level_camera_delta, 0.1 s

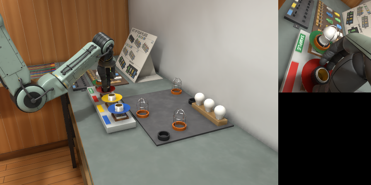R -173 420 1075, 1 100 0, -5 0 100, 48, tips 19 23 149, 31 90 150, 8 89 150, -13 48 79. Base. Camera 512, -1 39 92, 100 3 0

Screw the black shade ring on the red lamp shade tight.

R500501500500462501492t500505500i500494500m500494500r500500500 B500500500
